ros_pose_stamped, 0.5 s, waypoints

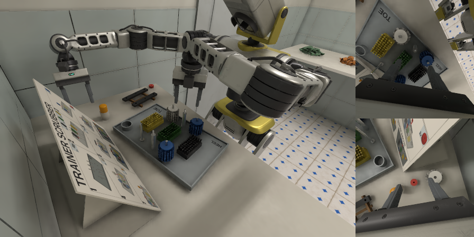R 590 -309 115, 1 40 -92, 100 -3 0, 68. L 280 -50 162, 0 0 -100, -68 73 0, 68. Base. Camera 664 355 511, -51 -60 -61, -79 61 7
right_pose: {position: {x: 0.5901, y: -0.3090, z: 0.1154}, orientation: {x: -0.704, y: -0.681, z: -0.144, w: 0.142}}
right_gripper: {position: 0.0676}
left_pose: {position: {x: 0.2803, y: -0.0497, z: 0.1617}, orientation: {x: 0.366, y: -0.931, z: 0.002, w: 0.001}}
left_gripper: {position: 0.0681}
base: {forward: 0.0000, left: 0.0000, turn_left: 0.000}

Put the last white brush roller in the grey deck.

right_pose: {position: {x: 0.6520, y: -0.3013, z: 0.0900}, orientation: {x: -0.844, y: -0.471, z: -0.225, w: 0.124}}
left_pose: {position: {x: 0.2802, y: -0.0500, z: 0.1615}, orientation: {x: 0.369, y: -0.930, z: 0.002, w: 0.002}}
base: {forward: -0.0006, left: 0.0000, turn_left: 0.000}
